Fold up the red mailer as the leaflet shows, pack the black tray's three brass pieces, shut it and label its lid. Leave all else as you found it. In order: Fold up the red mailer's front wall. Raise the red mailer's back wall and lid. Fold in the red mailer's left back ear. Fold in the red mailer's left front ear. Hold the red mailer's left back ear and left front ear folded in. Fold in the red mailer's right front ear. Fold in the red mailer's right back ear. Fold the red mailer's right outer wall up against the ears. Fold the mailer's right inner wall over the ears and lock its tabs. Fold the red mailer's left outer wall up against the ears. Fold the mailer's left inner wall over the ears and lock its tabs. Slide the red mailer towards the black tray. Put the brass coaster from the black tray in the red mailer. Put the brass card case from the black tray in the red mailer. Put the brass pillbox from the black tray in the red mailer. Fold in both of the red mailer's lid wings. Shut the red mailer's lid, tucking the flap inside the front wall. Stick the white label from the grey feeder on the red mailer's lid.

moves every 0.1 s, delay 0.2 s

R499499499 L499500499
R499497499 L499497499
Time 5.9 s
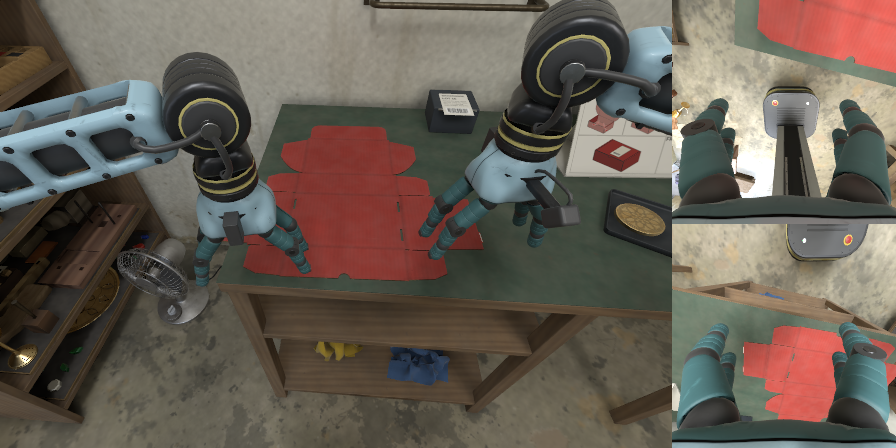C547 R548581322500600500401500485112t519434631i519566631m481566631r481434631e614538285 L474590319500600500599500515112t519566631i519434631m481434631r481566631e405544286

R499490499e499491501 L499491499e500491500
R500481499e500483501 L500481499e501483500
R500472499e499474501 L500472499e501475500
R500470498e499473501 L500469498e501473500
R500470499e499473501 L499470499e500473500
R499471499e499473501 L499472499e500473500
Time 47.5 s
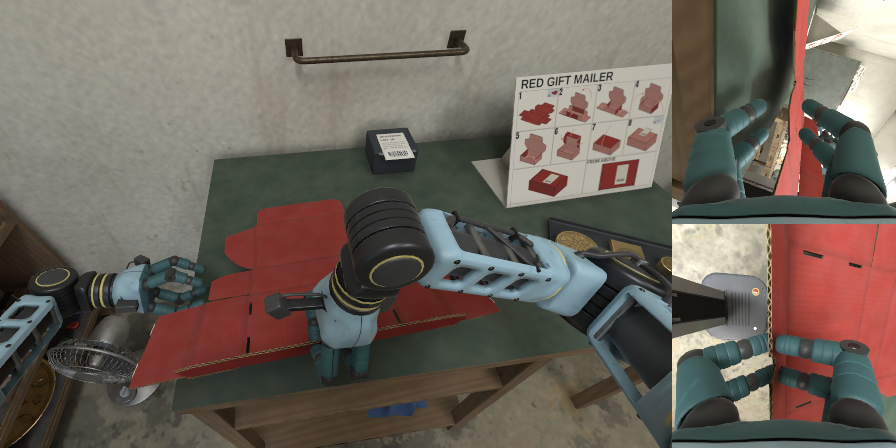C548 R498608297474597498478496598000t519486608i519500605m481501605r481487608e582586301 L437635334597520517515405527036t519526631i519474631m481474631r481525631e397598254

hold
Ri500493493m500492492r500509495
R501499498 L502499500
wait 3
R501500499 L509500504500501499500
L518500510501502499500
Rt500505497i500492493m500492491 L530501516501502499500
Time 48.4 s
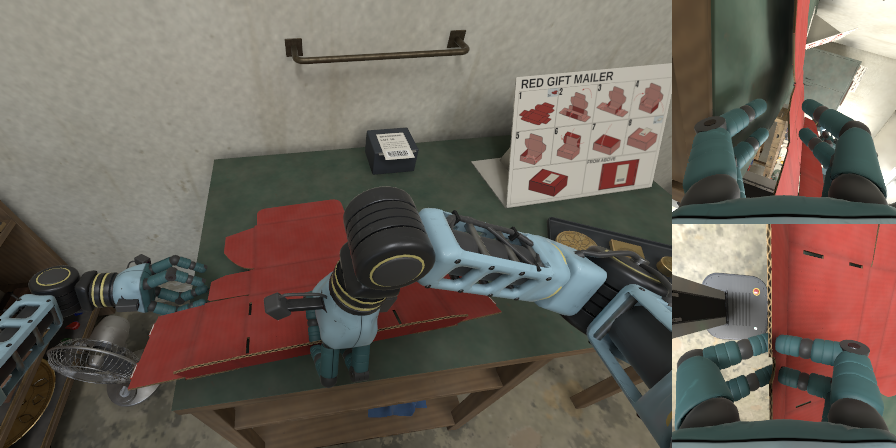C548 R498608296474597498478496598000t519486608i519500604m481501605r481487608e582586301 L437635334597520517515405527036t519526631i519474631m481474631r481525631e397598254

L538501520502502499500
L542502520501501499500
L543502518
L539503515500500499500
L532503511i500497501
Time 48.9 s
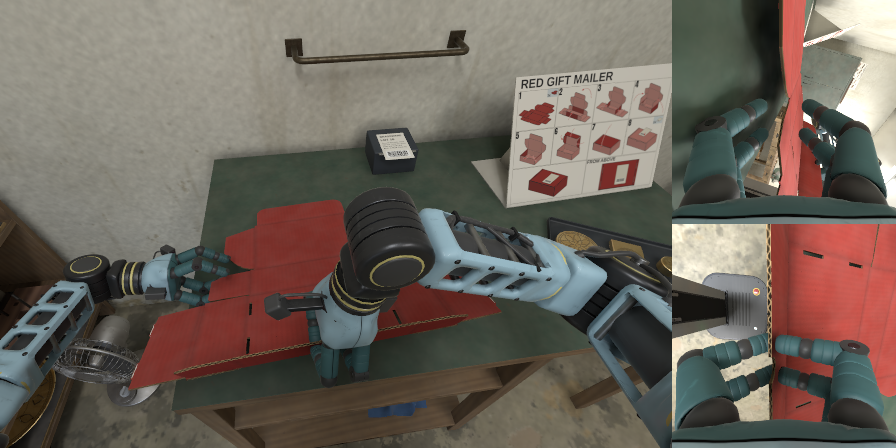C548 R498608296474597498478496598000t519486608i519500604m481500604r481487608e582586301 L449635341597518514514404525035t519526631i519475631m481474631r481525631e403600261

L520503507500499498500
Ri500492492m500491491r500508496 Lt500495500i500504500m500505500r500495500
L504502500i500506500
Lt500495500i500506500m500505500r500495500
Lt500495500i500505500m500505500r500495500
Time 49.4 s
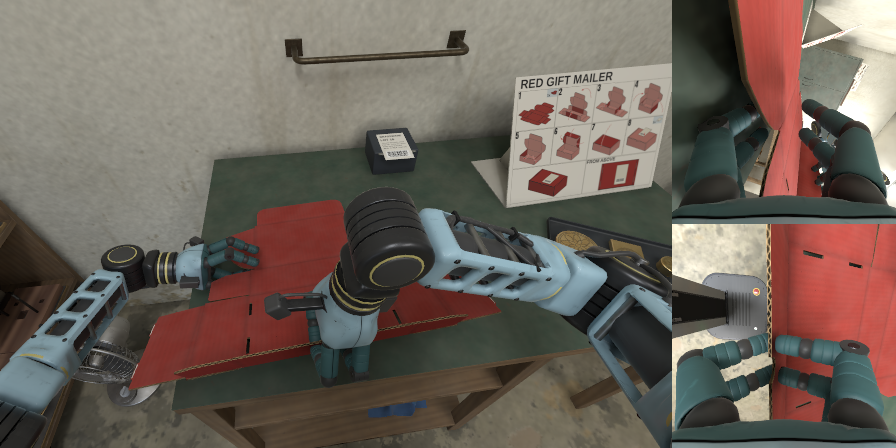C548 R498608296474596498478496598000t519486608i519500604m481500604r481487608e582586301 L460636346597518515514404525032t519525631i519477631m481475631r481525631e409601265

L501500498t500495500i500505500m500505500r500495500
Lt500495500i500505500m500505500r500495500
Lt500495500i500505500m500505500r500495500
Lt500495500i500505500m500505500r500495500
Lt500495500i500505500m500505500r500495500
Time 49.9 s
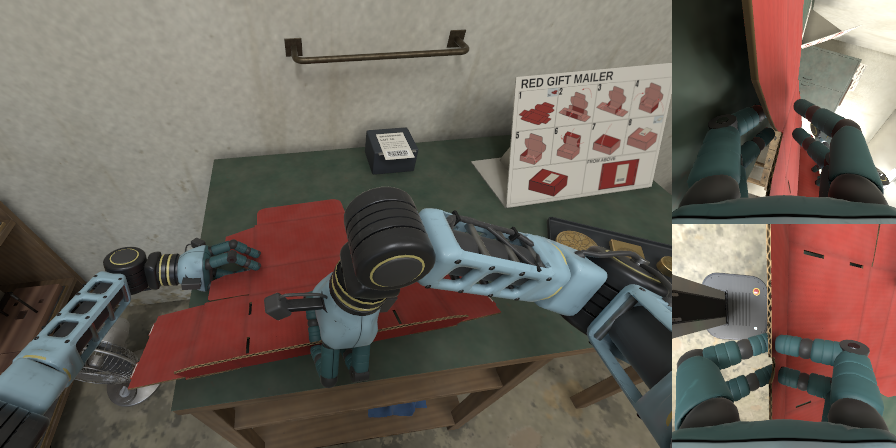C548 R498608296474596498478496598000t519486608i519500604m481500604r481487608e582586301 L461636346597517515513404525015t519517631i519486631m481482631r481517631e409602265

Rm500491490 Lt500495500i500505500m500505500r500495500
Lt500495500i500505500m500505500r500495500
Lt500495500i500505500m500505500r500495500
Lt500499500i500501500m500505500r500494500
Lt500501500m500505500r500500499
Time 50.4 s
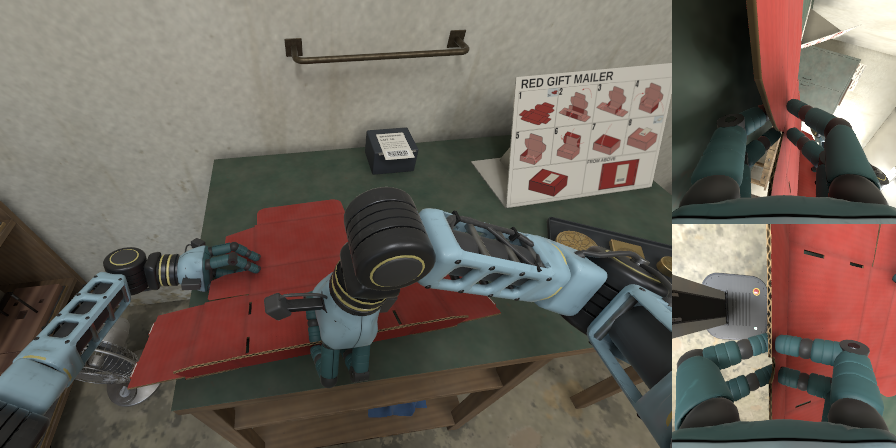C548 R498608296474596498478496598000t519486608i519500604m481500604r481486608e582586301 L461636346597517515513404525001t519510631i519492632m481489631r481510631e410602265

Lt500494497i500510495m500506497r500492496
Lt500486493i500522488m500517490r500481489
Lt500479489i500530481m500526483r500470482
Lt500479488i500531479m500527482r500469480
Lt500480489i500531479r500470481
Lm500527482r500471481
hold
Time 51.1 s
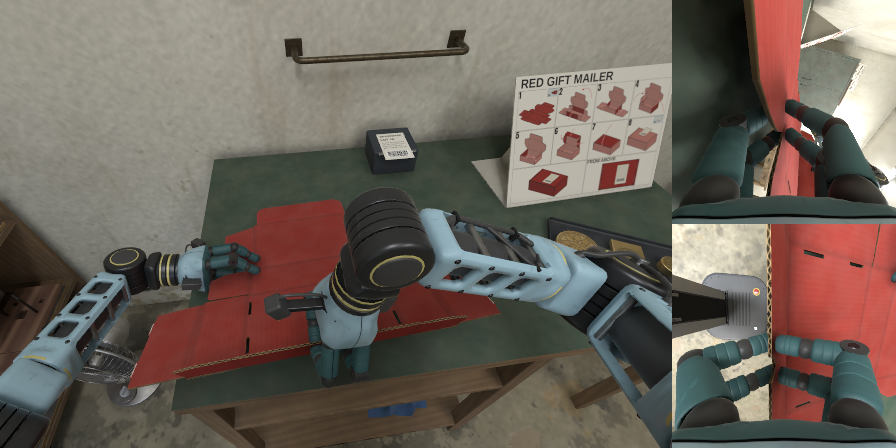C548 R498608296474596498478496598000t519486608i519500604m481500604r481486608e582586301 L461636346597517515512404525000t519506630i519494631m481494630r481507630e410602265

hold
R500504501t500505498i500492491m500491489r500508497 L499498503506501501500
R498510504501501500500 L498496507513501502500
R496518508502501500500 L497493513524501504500e504494510
R494524511503501501500 L497490515534501505500e504494509
R493529513504501501500 L496488515542501507500
R492533514505502501500 L496487513547502507500
R491534515505502501500t500505497m500493492r500509495 L496488509550502507500
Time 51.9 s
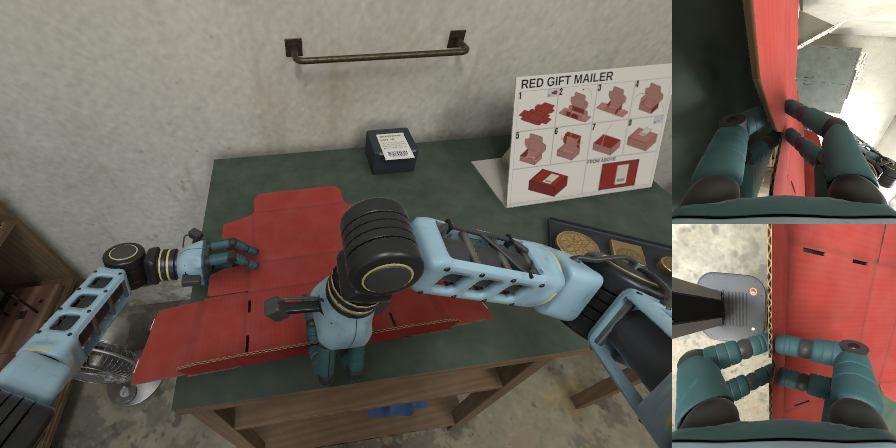C548 R497614299474596500479495598000t519486608i519499604m481499603r481486609e582588300 L460635349597516518516401503000t519506630i519493631m481494630r481507631e411600267

R491534516505502501500 L497489505551503507500
R491533516505502502500 L498492500549503506500
R492532515505502502500 L499495497547503506500
R493527513505502502500 L500497494542504505500
R494522511504501501500 L501499492537504504500
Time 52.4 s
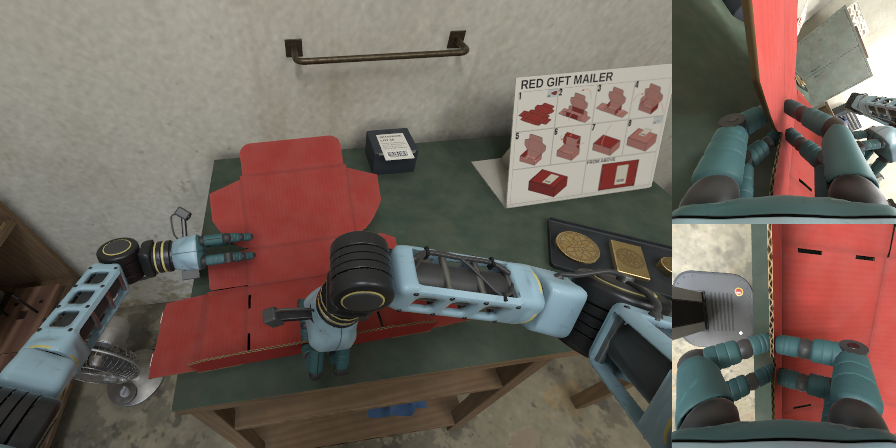C548 R493628305473596506482489598000t519486608i519499604m481499603r481486609e582592297 L457630354596510524524424439000t519505630i519493632m481494630r481507631e412601268

R495517508503501501500 L501499490530503504500
R496512505503501501500 L502500488527503503500
R498507501507501501500 L503498484527503503500
R500503497512500502500 L504497481530505503500e497506490
R501501494515500503500 L504497478532509504500t500483490m500527481e497502496
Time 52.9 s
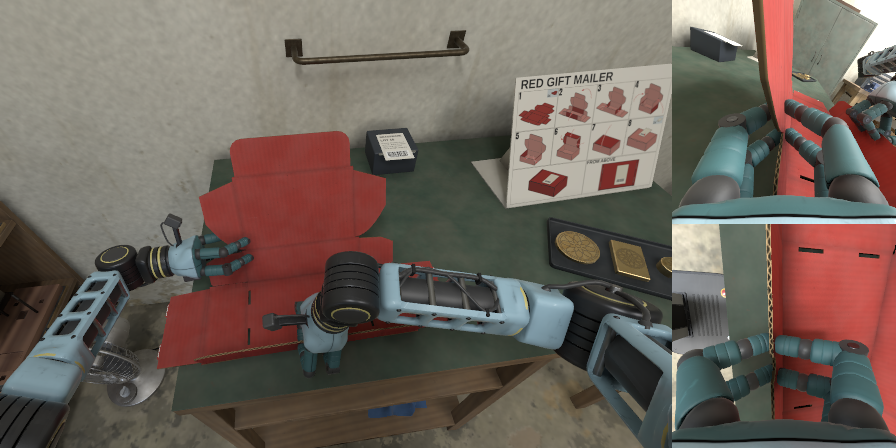C548 R490638310472595512484483597000t519485608i519499603m481499603r481486609e581595295 L457629352597504524524466409000t519505630i519493631m481494630r481507630e414603266

R501500493517500503500 L504498477533513504500
R501500493517500503500 L504499478532516505500
R501501493517500503500 L504501479532517507500
R501501493517500503500 L504503479532517509500
R501501493516500503500 L504505479532516510500
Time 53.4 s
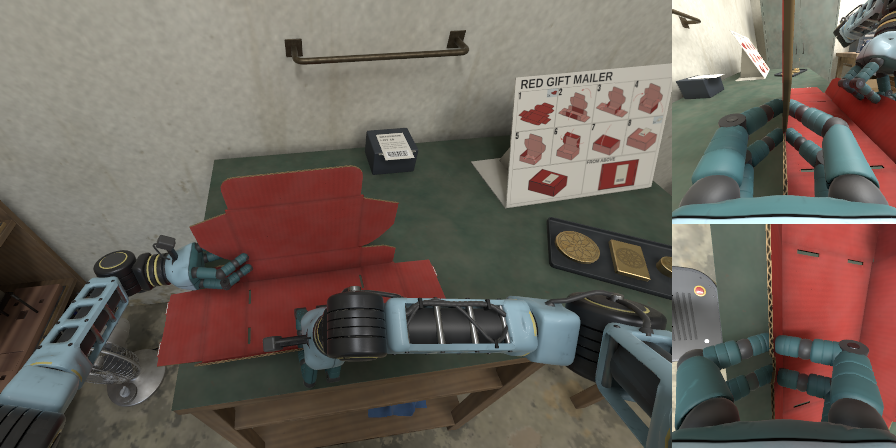C548 R490639309469590531485464592000t519485608i519499603m481499603r481486609e583597292 L458628344599500512512511401000t519506630i519494631m481494630r481507631e413604265

R501500494514500503500e503503494 L504506479532515512500t500481490m500526483
R501500495511500503500e503502496 L504507480531514513500
R501500497507500502500 L503507484526512512500
R500500498504500501500i500493493m500493493r500510494 L502507488520509509500
L502505491516506507500t500479488m500525484
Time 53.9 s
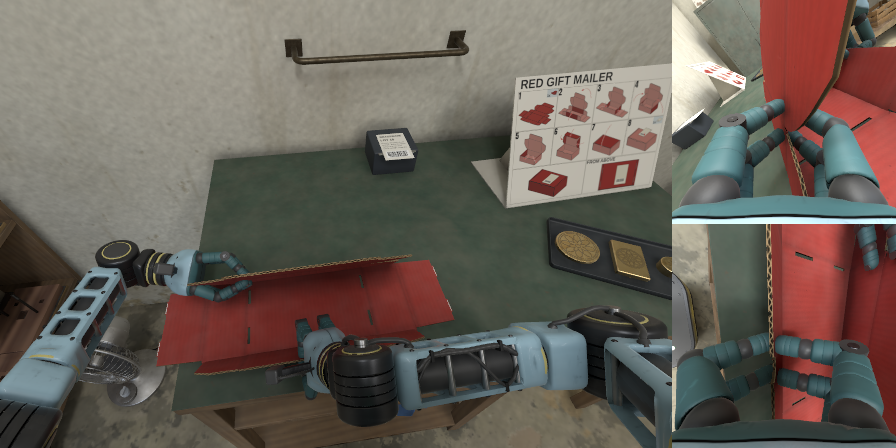C548 R491640307466580549486444582000t519485608i519499603m481499603r481486609e585599289 L459631335599515493486555418000t519507631i519495630m481495629r481508631e412603265

L501505492513504505500
L501503493509502504500
R501499499
L501500498502501501500i500529481m500524485r500469479
hold
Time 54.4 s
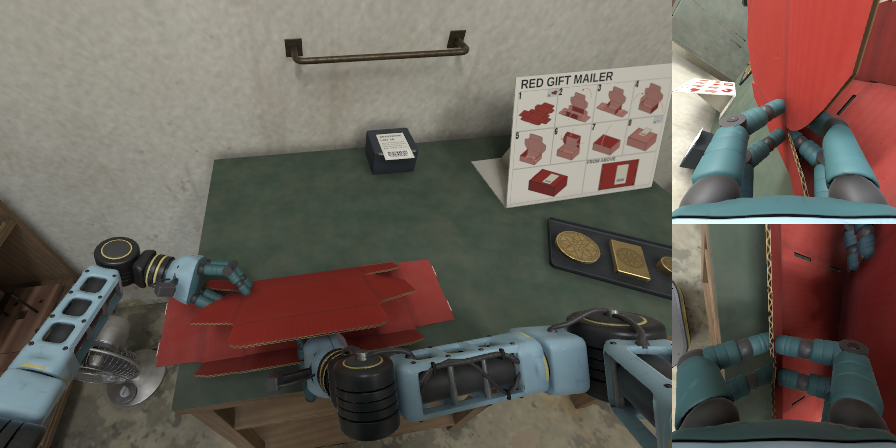C548 R491640306465578552487441580000t519485608i519499603m481499603r481486608e585599289 L460634331596527490473571435000t519508631i519495630m481495629r481508631e409604261

L501500499
hold
hold
hold
Rt500506496m500493494
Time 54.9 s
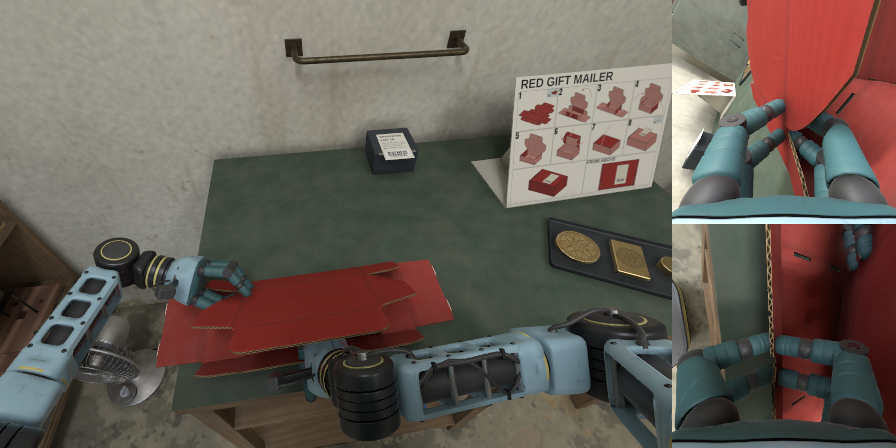C548 R491640306465578552487441580000t519485608i519499603m481499603r481486608e585599289 L460634331596528490473572436000t519508631i519495630m481495629r481508631e409604261

L500499499499501500500
L500497503493499498500
R500499500499500500500 L499493507485497495500m500523486
R500499503492500499500 L499491511478494491500
R500498506484500498500 L498490514474491489500
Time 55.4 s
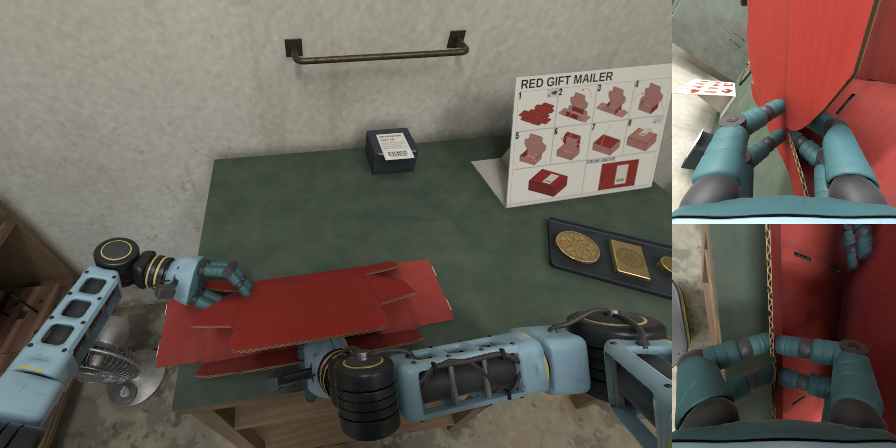C548 R491640306465578552487441580000t519485608i519499603m481499603r481486608e585599289 L460634331596527490473570434000t519508631i519495630m481495629r481508631e410604262

R499497509478500497500 L498491515471489488500
R499497509475500496500 L498491517470487488500
R498498509474500496500 L498493517470486489500
R498499509474500496500 L498494517471485491500e501501499
R498501509475500497500 L498496515474487493500e499502496
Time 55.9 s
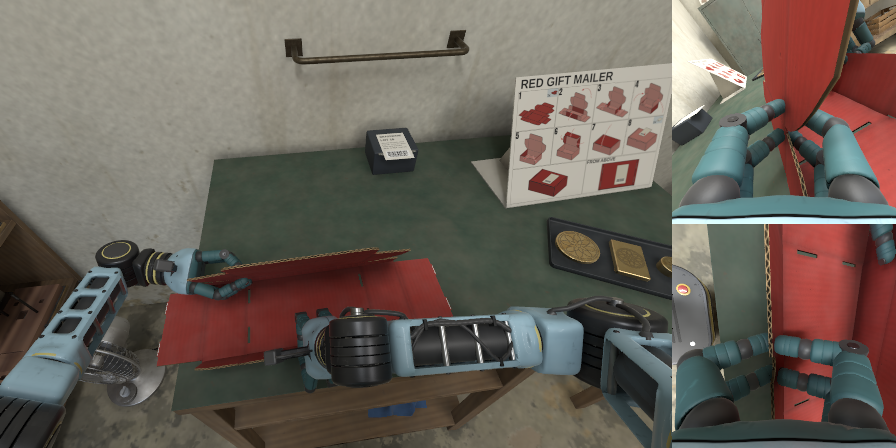C548 R491639309469589534485460590000t519485608i519499603m481500603r481486608e584597292 L459630337600509496493543410000t519508631i519495630m481495629r481508631e413603266

R498503509476500497500i500494495 L499497512478489494500e498503495
R499505507481500498500 L499499511481490496500i500529482m500525485e498504494
R499506505487501499500 L499499510483491497500
Rm500494496 L499499507488493498500m500527483
hold
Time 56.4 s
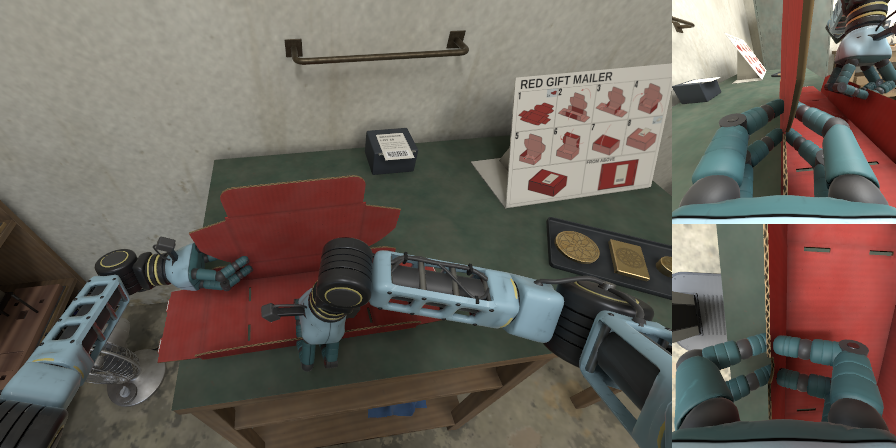C548 R490639312474597501483494598000t519485608i519499603m481499602r481486608e579595297 L458628344599500513512508401000t519507631i519495631m481493630r481506630e414604266

hold
hold
hold
R500506502 L500500504497497500500t500489495i500516492m500514493r500484492
R499506504 L499500508494495500500t500501500i500501500m500499500r500499500
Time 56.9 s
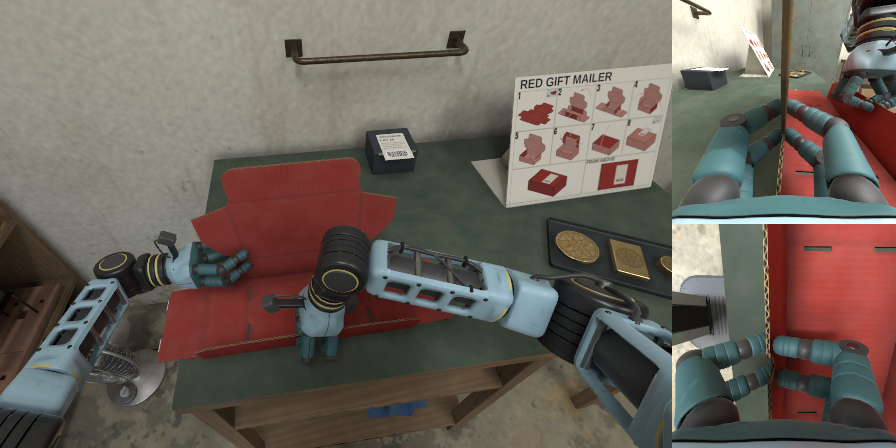C548 R490639312474597496483499599000t519485608i519498602m481500602r481486608e578595297 L457628346598500518518497402000t519507631i519494631m481493630r481506630e413605264

R499506506 L499500509491495499500t500502500i500498500m500498500r500502500
R499506507 L498501508490496499500t500504500i500496500m500496500r500504500
Rt500507494i500495498m500495499r500511491 L489505503488497500500t500510500i500488499m500490500r500510499
R500506503500500500500 L478510498485497501500t500513500i500483498m500485500r500515499
R500506502 L469512494486497504500t500510500i500488499m500490500r500511500
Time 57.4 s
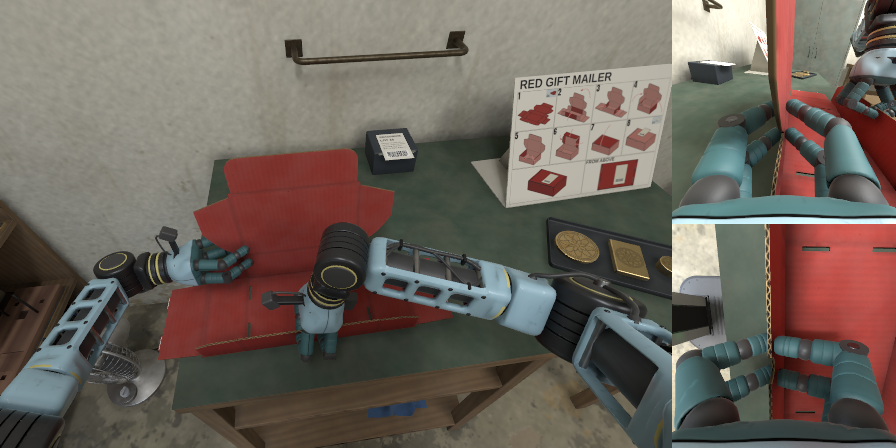C548 R489639314474596496484500599000t519485608i519499602m481499602r481486608e577594298 L457628349597501523523489403002t519510631i519491632m481490631r481509631e413605265

L467511490488498505500i500495500
L475506484491498507500
L487502477492498507500
Rt500506497m500495498r500511494 L504499472493497505500
L517497472493497503500m500501500
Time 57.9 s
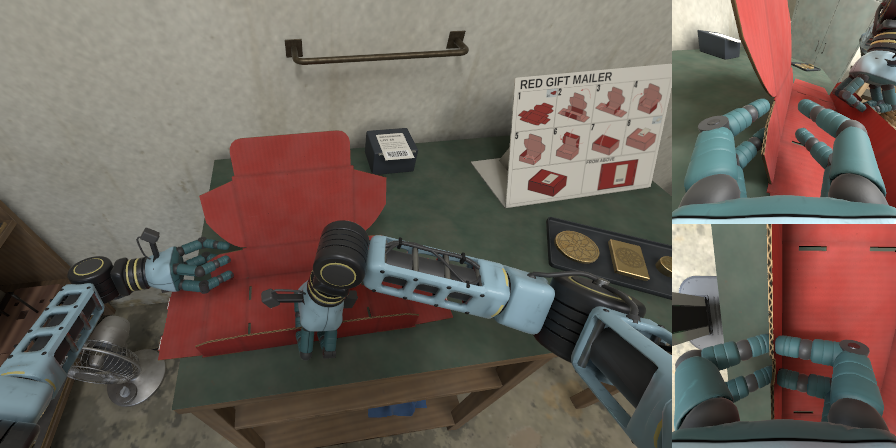C548 R489639314474597496484500599000t519486607i519499603m481499602r481486607e577594298 L446633347596510526528473408028t519522631i519478631m481478631r481521631e407603261

L528497478494496500500m500502500
L534497486494496499500e497505478
L537498496494495498500m500502500e502505489
L537498504495495498500
Ri500494496 L532498511496494498500
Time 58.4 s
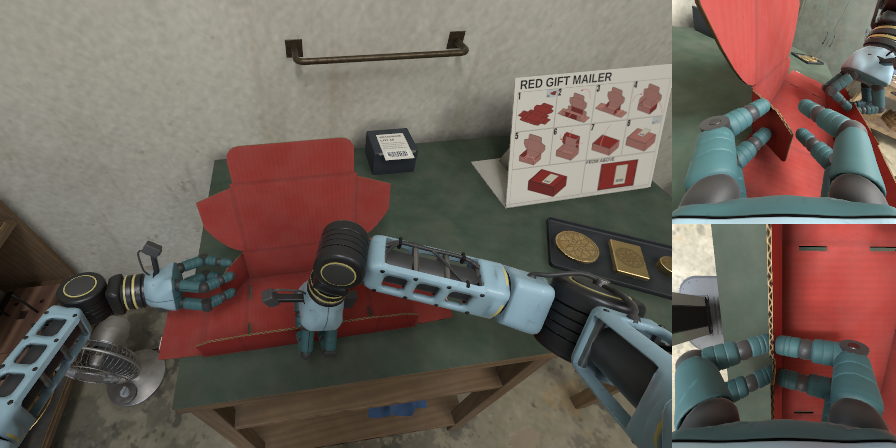C548 R489639315474597496484500599000t519486607i519499603m481499602r481486607e577594298 L452632337594518530534465413028t519522631i519478631m481478631r481522631e402606246

L525498515496494498500
L517499517496494498500m500499500
L512500515496494498500
L506501510497495499500
L503500505
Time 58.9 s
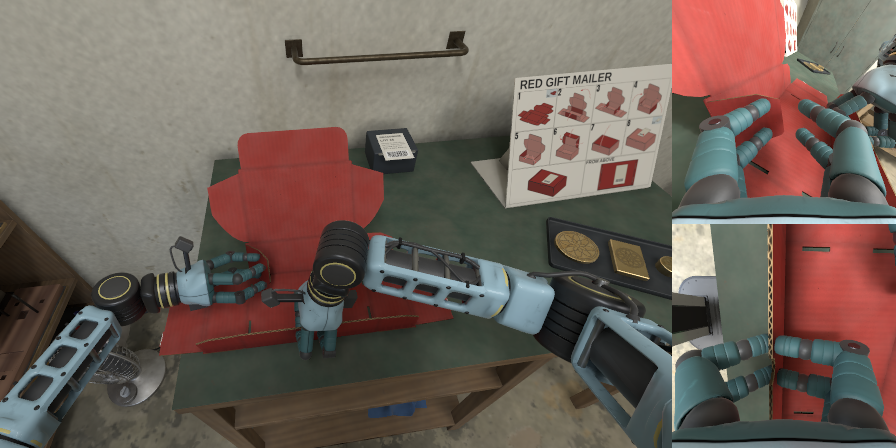C548 R489640315474597496484500599000t519486607i519499603m481499602r481486607e577594298 L464632341592517536540458419028t519522631i519478631m481479631r481522631e405608247

L501500502
hold
Rm500494497
L499499498501501501500
L490497488504503505500m500498501
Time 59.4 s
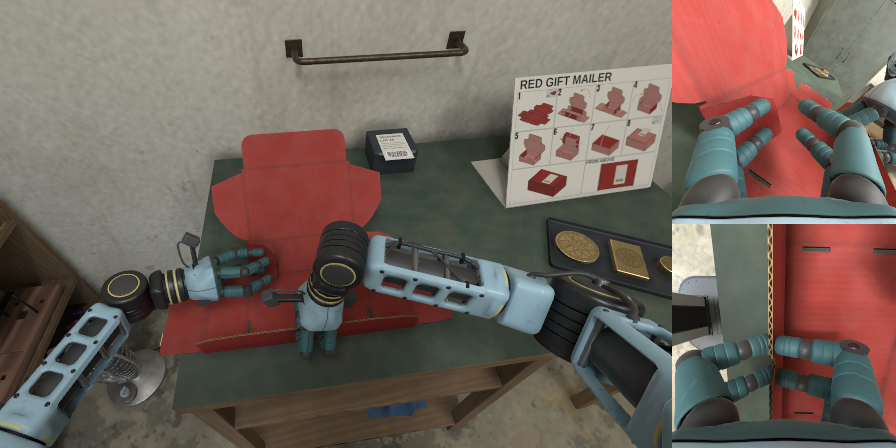C548 R489640315474597496484500599000t519486607i519499603m481499602r481486607e577594298 L466632344590517540543456422028t519522631i519478631m481479631r481522631e406609247

L479493476507506511500
L464488466511511517500
L454483463513515522500
L449482466516518524500m500501500
Rt500506497i500493495m500494496r500510494 L451483470519521525500
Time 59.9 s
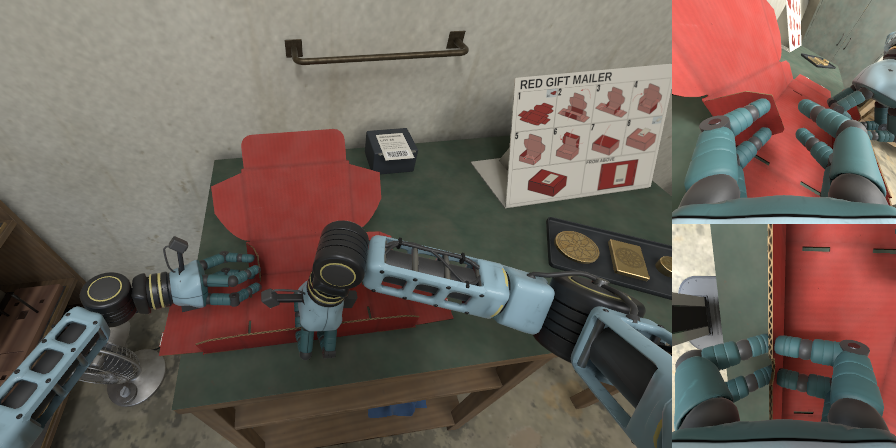C548 R489640315474597496484500599000t519486607i519499603m481499602r481486607e577594298 L460630337590524536543466416028t519522631i519478631m481477631r481522631e400605243

L457487475523524523500
L463490477525526522500e480475496
L467493479527526521500
L470494480526526520500
L474495483523523517500
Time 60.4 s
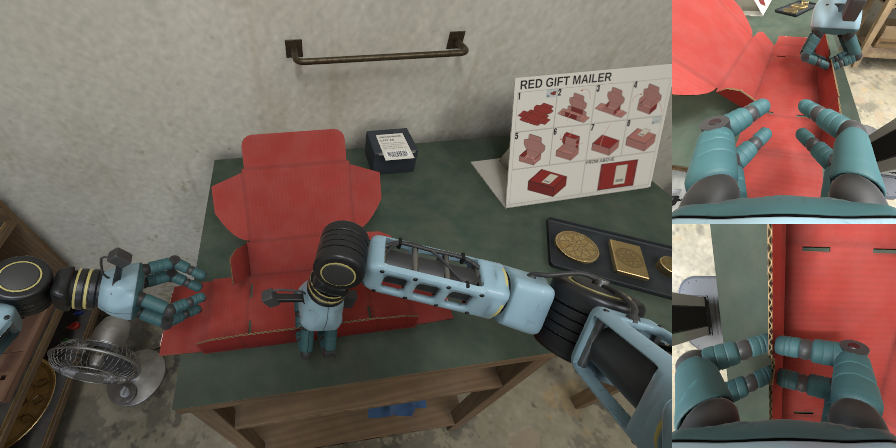C548 R489640315474597496484500599000t519486607i519499603m481499602r481486607e577594298 L440624325586547521521505402028t519522631i519478631m481478632r481522631e387593237

L480496487518519513500
L488498492511512508500
L495499496
L499499499502502502500
hold
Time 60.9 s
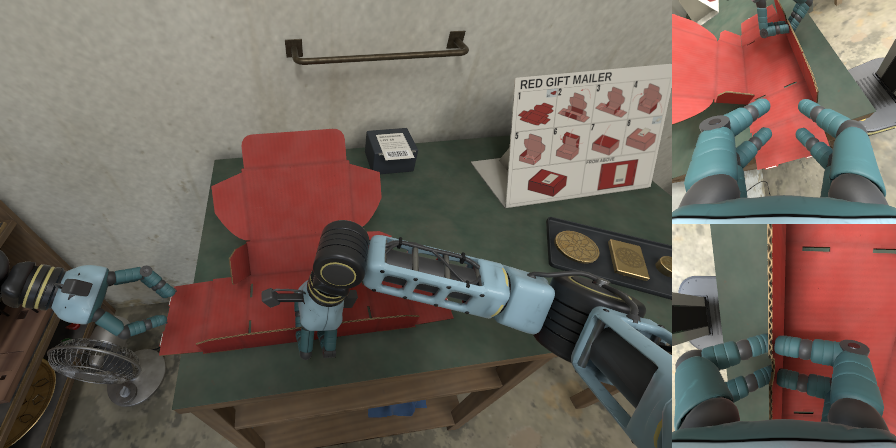C548 R489639315474597496484500599000t519486607i519499603m481499602r481486607e577594298 L429623318579560512487536408028t519522631i519478631m481478632r481522631e383586235

hold
hold
Rt500505498i500493494r500510496
hold
L501500500
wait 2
Lt500502501i500498500m500498500r500502501
Lt500513503i500487503m500487503r500513503
Lt500527503i500472503m500472503r500529503
Lt500537500i500462500m500462500r500538500
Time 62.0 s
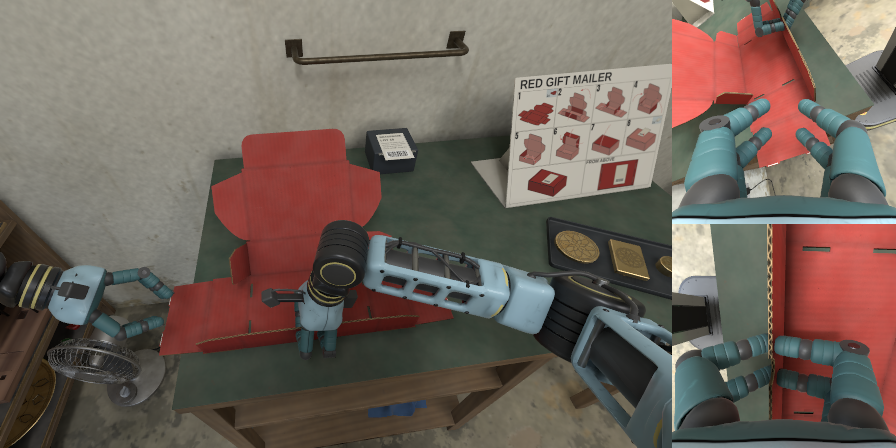C548 R489639315474597496484500599000t519485607i519499602m481499602r481486607e577594298 L429622318578562512485537409029t519523631i519478631m481478632r481522631e382586235

Lt500530497i500467497m500467497r500533497
Lt500518496
Rm500494495
hold
Lt500501500
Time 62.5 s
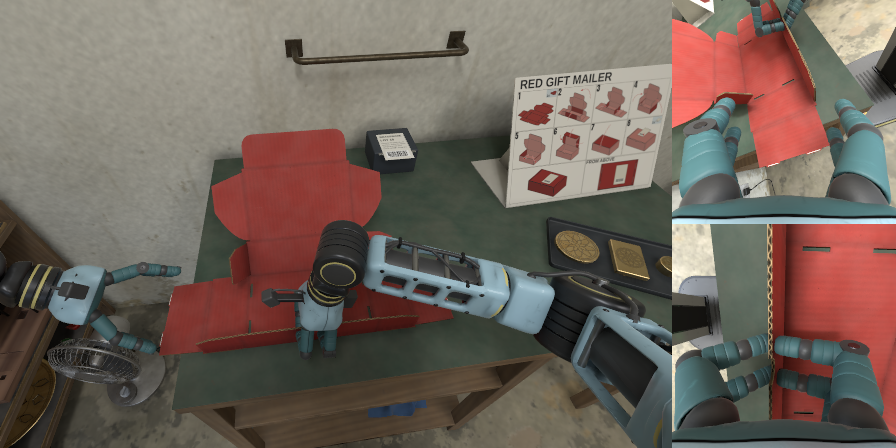C548 R489639315474597496484500599000t519485607i519499602m481499602r481486607e577594298 L429622318578562512485537409109t519563632i519438632m481438632r481562632e382586235

L501501499501501500500t500487501i500512500m500511500r500488500
R501506502499500500500 L502502497504503501500i500512500
R501506502499501500500 L502504494507506502500t500488500i500511500m500511500r500489500
R501506503499502500500 L503506491510509503500t500490499i500510499m500510499r500490499
R501506504 L504507490512511504500t500490497i500511499m500510499r500489498
R502506504499502500500 L504508489512512504500t500489491i500511495m500510497r500489494
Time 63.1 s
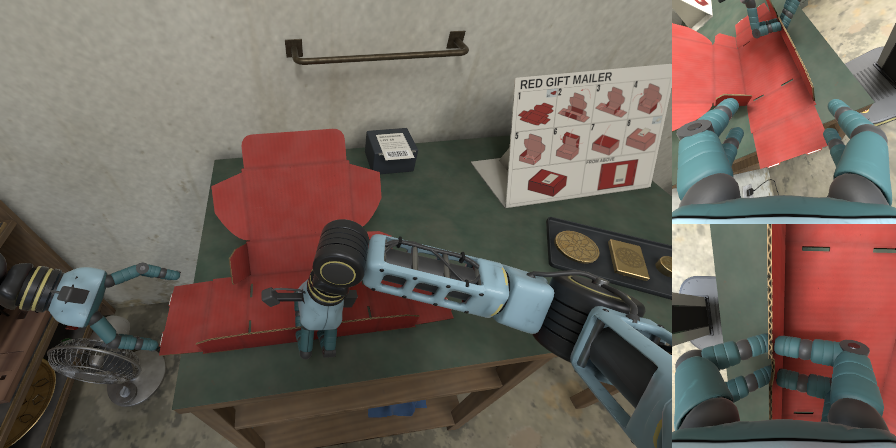C548 R489640315474597496484500599000t519485607i519499602m481499602r481486607e577594298 L429623317578562512482541411091t519553632i519446632m481445632r481554631e382586234

L504507489513513504500t500484484i500512488m500511489r500486487
R502507503 L504507489513513504500t500485484i500517483m500515484r500484483
L504507489513513504500t500489487i500514484m500515483r500486485
Rt500507495i500495498m500496499r500511492 L505507489513512504500t500492492i500510488m500512487r500490489
L504508489513512504500t500492496i500508492m500509491r500492493
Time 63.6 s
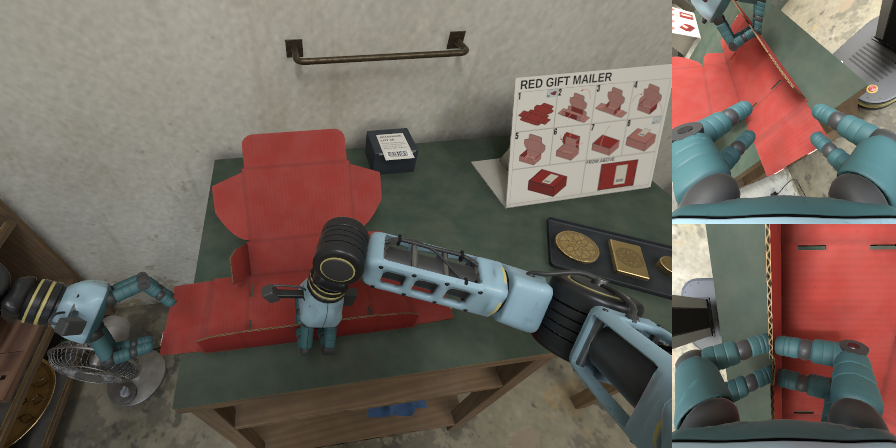C548 R490639316474597495486501599000t519485607i519499602m481499602r481486607e577594298 L430626312576564510465555424052t519531617i519464622m481462623r481535621e382586231

L504508489513512504500t500490498i500508496m500508495r500492496
L504507489513513504500t500494499i500510498m500509497r500490498
L505507489513513504500t500495500i500505500m500510500r500495500
L504507489513513504500t500497500i500505500m500505500r500495500
L504508489513512504500t500499500i500501500m500500499r500499500
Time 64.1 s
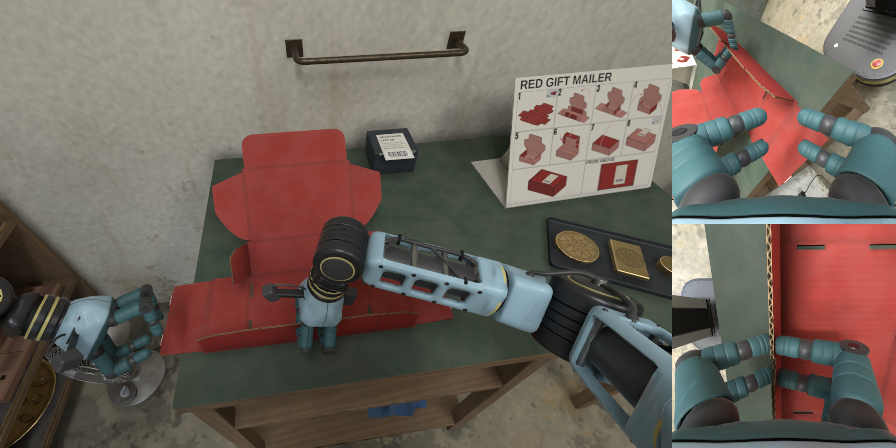C548 R490640316474597495487502599000t519486606i519499602m481499602r481486606e577594298 L432630307574566510449565444023t519518609i519479609m481478609r481521609e382585227

L504508488513512504500t500497498i500506497m500504497r500494497
L505507489513512504500t500499500i500501500m500501500r500499500
L506508489512512504500t500497498i500505497m500506497r500495497
L508508490511511503500t500494497i500509495m500509495r500491495
L511509491509509503500t500501501i500500501m500500501r500501501e500498494
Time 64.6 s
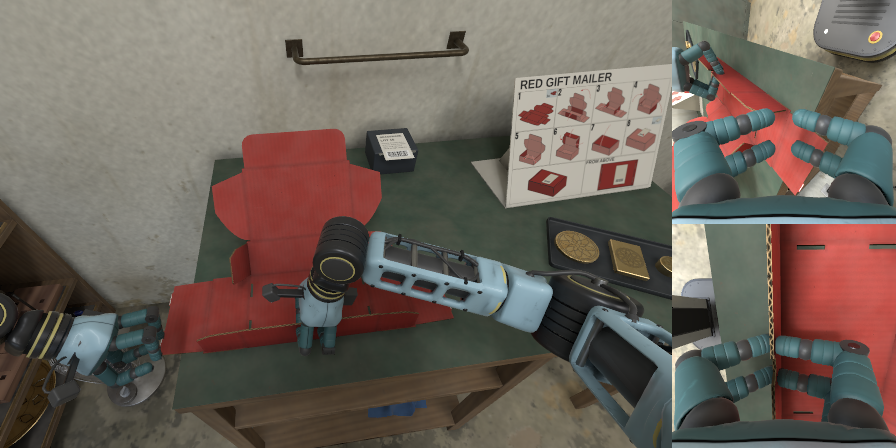C548 R490640316474597495487502599000t519486606i519499602m481499602r481486606e577594298 L433633302572568510437571468014t519515608i519485608m481484608r481515608e382584223

L514509492508507502500
L518510492506506502500
L521511493504505502500
L524512493503503501500r500501501
L526513494
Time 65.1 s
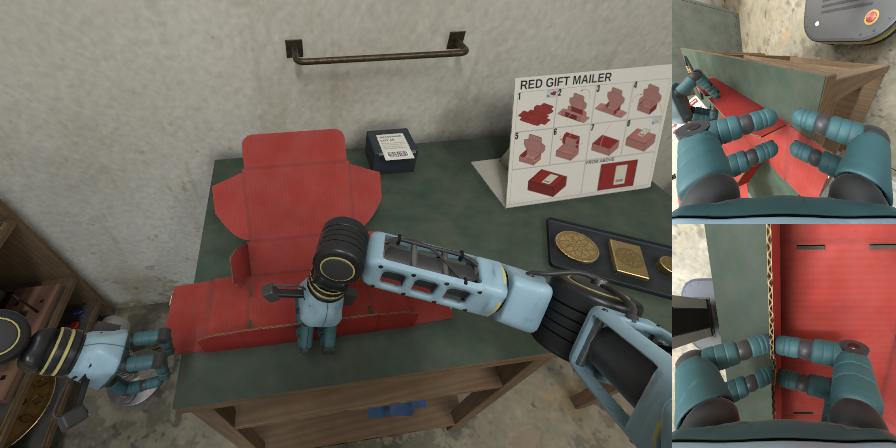C548 R490640316474597495487501599000t519486606i519499602m481499602r481486606e577594298 L438637298571570510431571487013t519515609i519486608m481486608r481514608e382584220

L525511506
L519508525
L513505543
L509504551
L514502551500500501500
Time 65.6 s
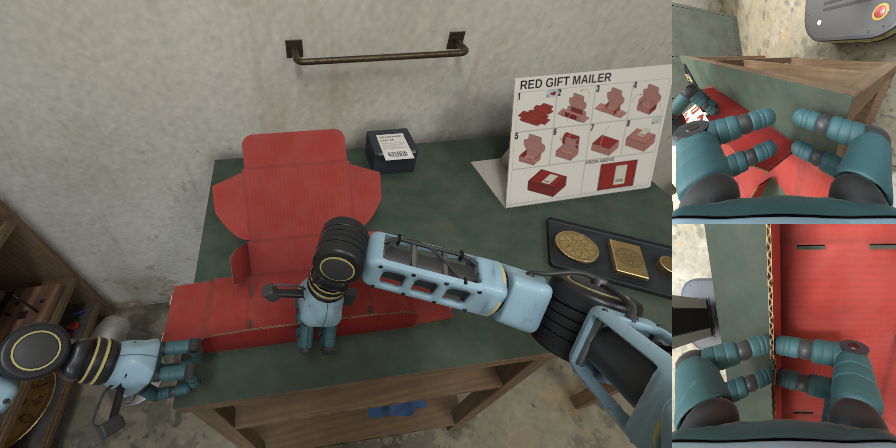C547 R489640316475597495487501599000t519486606i519499602m481499602r481486606e577594299 L447642299571570510430571491014t519515609i519485609m481485609r481515609e386591222

L525499545
L536495539
L543492532m500500501
L543493523
L539499510
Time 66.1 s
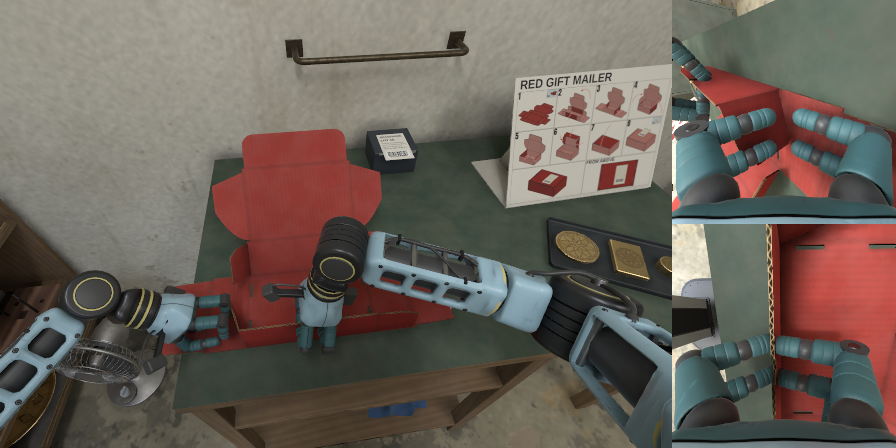C548 R490640316475597495487502599000t519486606i519499602m481499602r481486606e577594298 L455642318570570509430571491014t519515609i519485609m481485609r481515609e395601240

L529504501
L516504497i500499501
hold
R502506501 Li500499501
Li500499501
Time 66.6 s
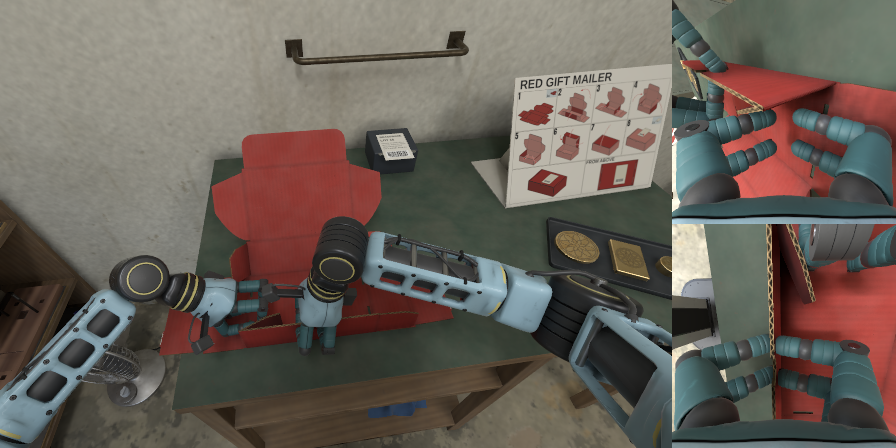C548 R489640316474597495487502599000t519486606i519499602m481499602r481486606e577594298 L469642323570571509430571491013t519515609i519486609m481485610r481515609e402605248

Li500499501
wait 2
L494496502500500503500t500511501i500487501m500489501r500510501
L482488505499500507500i500484501r500511501
L471477508498500516500t500509501i500484501m500490501
L467467510496501528500i500489500r500505501
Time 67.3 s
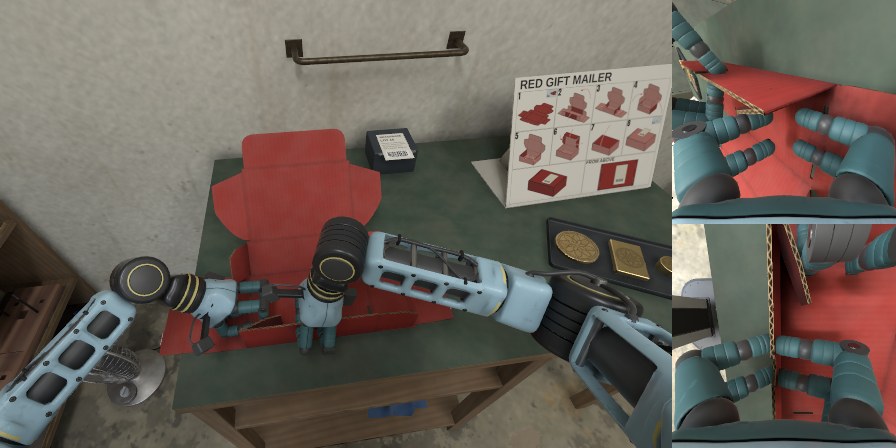C548 R489640316474597495487502599000t519486606i519499603m481499602r481486606e577594298 L468641323569572509429570491025t519520610i519480610m481481610r481519610e402605248

L473464512495501538500
L485467514494500544500i500497500
L496474515494499543500i500499500
L503480514495499538500i500500499e527475556
L505486510497499528500i500500499e521476542
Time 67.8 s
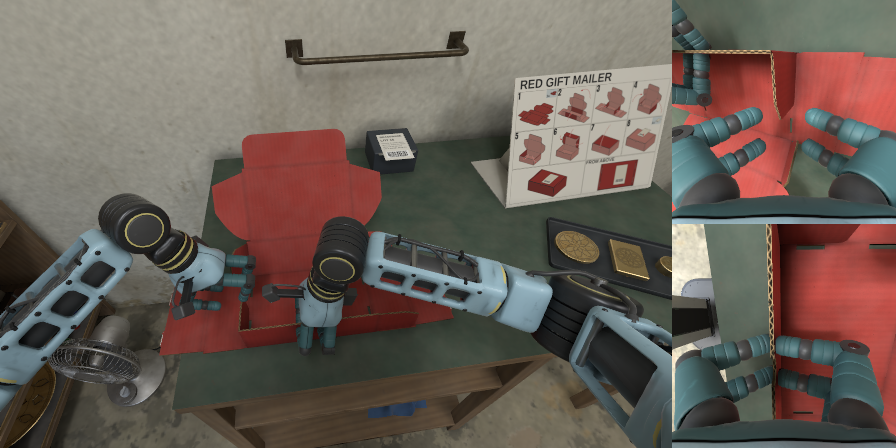C548 R489640316474597495487501599000t519486606i519499603m481499602r481486606e577594298 L457630328531595504406531488037t519526610i519473611m481474611r481526611e399596261

L504492506498500516500i500501500
Li500500501
L501499500500500502500
hold
hold
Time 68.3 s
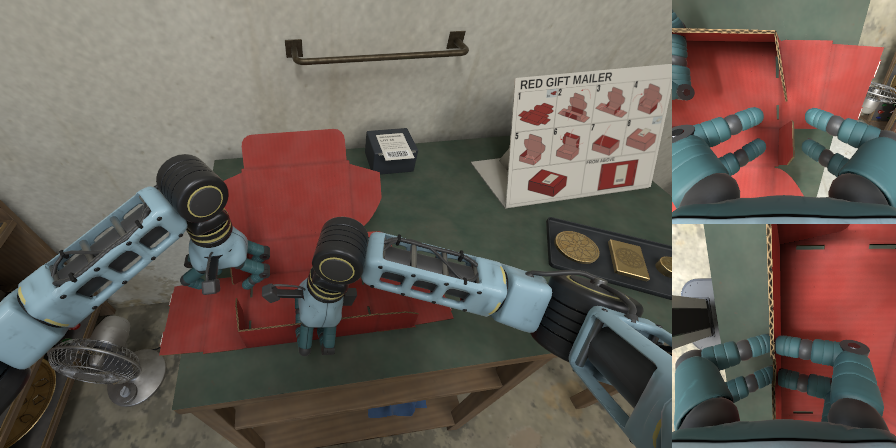C548 R489640316474597495487501599000t519486606i519499603m481499602r481486606e576594298 L457625331500600500401500487036t519526610i519474611m481474611r481526611e406588276

L499509507
L497518515
L495529524500501500500
L494534528
L495533527
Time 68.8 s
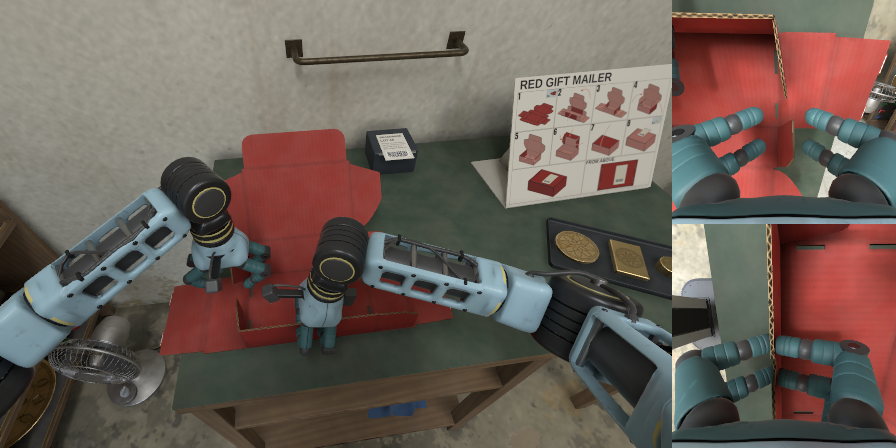C548 R489640316474597495487501599000t519486606i519499603m481499602r481486606e577594298 L456629334500600500401500486036t519526610i519474611m481474611r481526611e407589277

L497528523
L505517515
L511508509
L512502504
hold
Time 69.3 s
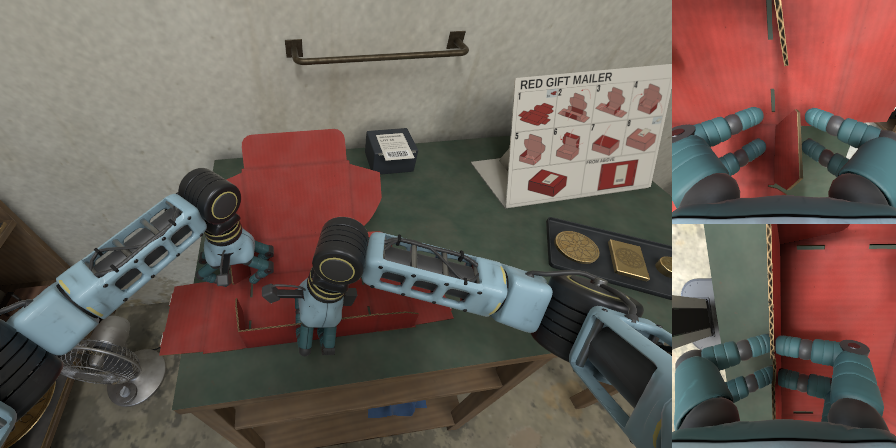C548 R489640316474597495487501599000t519486606i519499603m481499602r481486606e577594298 L455640343500600500401500487036t519526610i519474611m481474611r481526611e413590280

hold
Lt500496499i500502498m500503498r500497498
hold
Li500502498m500503499
Lt500494499i500503499m500505499r500496499
